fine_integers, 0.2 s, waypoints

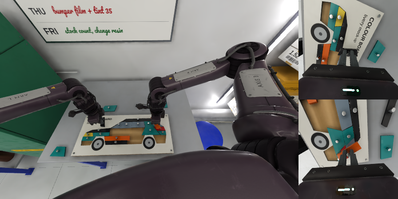R 379 -135 72, 0 -1 -100, 93 -36 0, 11. L 472 183 73, 1 0 -100, 100 -2 1, 11. Base. Camera 128 -22 648, 58 -17 -79, -28 -96 0
37885,-13493,7223,25859,17735,-65,1067,47229,18315,7349,22373,22008,67,1051,0,0,0

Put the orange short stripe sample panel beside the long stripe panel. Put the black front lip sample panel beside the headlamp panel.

35990,-7442,7169,21541,22855,44,0,43233,23533,7167,16315,26916,-5,0,15,21,2
